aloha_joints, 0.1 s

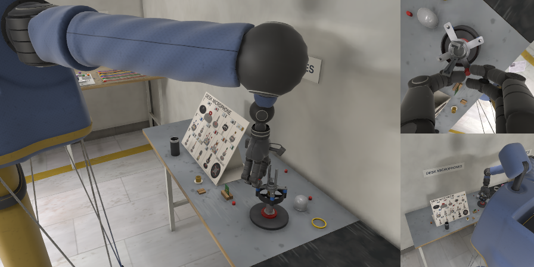R joints 93 67 -116 114 -69 -8 -65, 604 -465 150, -1 0 -100, -94 -35 1, 2, tips 0 -14 158, 15 13 160, -15 8 158. Torso joints 873. Base. Camera -54 -1106 797, 49 74 -45, 82 -57 -3
[1.616, 1.163, -2.018, 1.986, -1.199, -0.148, -1.130, 0.01, 0.000, -0.014, 0.158, 0.015, 0.013, 0.160, -0.015, 0.008, 0.158, 0.873, 0.000, 0.000, 0.000]

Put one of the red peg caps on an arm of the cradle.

[1.612, 1.163, -2.019, 1.988, -1.196, -0.152, -1.129, 0.00, 0.000, -0.011, 0.156, 0.015, 0.008, 0.158, -0.015, 0.008, 0.159, 0.873, 0.000, 0.000, 0.000]
